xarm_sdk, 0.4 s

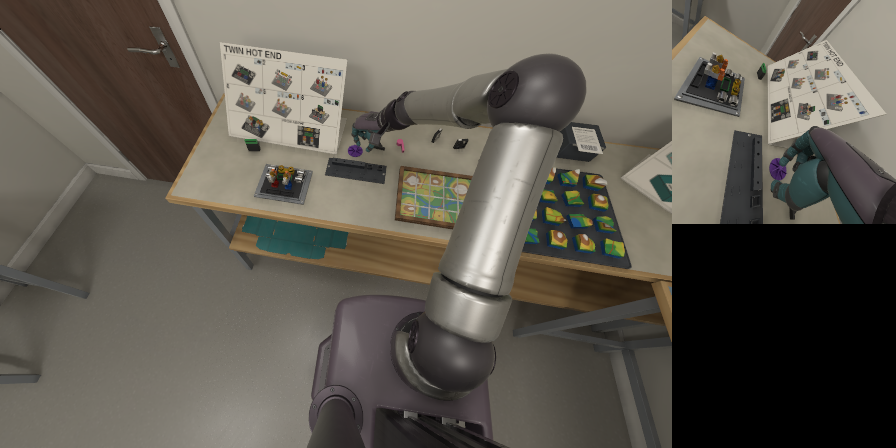R 644 166 125, 7 -1 -100, 53 85 3, 11, tips 15 28 125, 15 66 126, 6 44 74, -10 40 66, -22 39 60. Base. Camera 7 163 791, 46 7 -88, 14 -99 0
arm.set_servo_cartesian([643.8, 166.2, 125.2, 178.2, 3.7, 148.1])
arm.set_gripper_position(100)
arm.move_thumb(14.6, 28.4, 124.6)
arm.move_index(15.3, 65.7, 125.7)
arm.move_middle(6.2, 43.6, 74.3)
arm.move_ring(-9.6, 40.1, 65.8)
arm.move_little(-21.7, 39.0, 59.7)
base.move(0.0, 0.0, 0.0)

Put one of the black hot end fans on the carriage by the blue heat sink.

arm.set_servo_cartesian([691.5, 59.6, 120.2, 178.5, 5.5, 134.9])
arm.set_gripper_position(101)
arm.move_thumb(14.6, 28.5, 124.5)
arm.move_index(15.7, 66.4, 125.5)
arm.move_middle(6.1, 43.7, 74.6)
arm.move_ring(-9.7, 39.5, 65.4)
arm.move_little(-21.5, 39.0, 59.7)
base.move(0.0, 0.1, 0.0)
